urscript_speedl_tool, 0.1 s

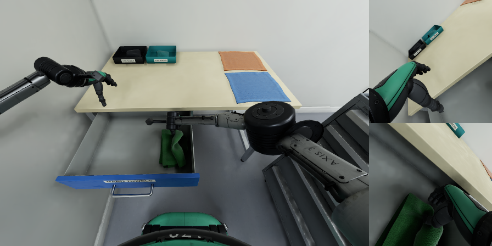R -61 601 441, 1 100 -2, 0 2 100, 41, tips 15 19 124, 21 74 125, 4 75 125, -12 75 122, -27 77 109. L -332 371 471, 0 99 15, -9 15 -98, 96, tips 15 12 123, 21 -104 125, 4 -106 125, -12 -107 121, -28 -104 102. Base. Head 0 44. Camera 1296, 0 78 63, 100 0 0

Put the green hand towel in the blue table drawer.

speedl(in_tool([0.000, 0.006, 0.001, 0.00, 0.00, 0.00]), a=5) # right
rq_move(147) # right
set_thumb([0.000, 0.000, 0.000]) # right
set_index([0.000, 0.000, 0.000]) # right
set_middle([0.000, 0.000, 0.000]) # right
set_ring([0.000, 0.000, 0.000]) # right
set_little([0.000, 0.000, 0.000]) # right
speedl(in_tool([0.000, 0.000, 0.000, 0.00, 0.00, 0.00]), a=5) # left
rq_move(0) # left
set_thumb([0.000, 0.000, 0.000]) # left
set_index([0.000, 0.000, 0.000]) # left
set_middle([0.000, 0.000, 0.000]) # left
set_ring([0.000, 0.000, 0.000]) # left
set_little([0.000, 0.000, 0.000]) # left
set_base([0.000, 0.000, 0.00])
set_head([0.00, 0.00])
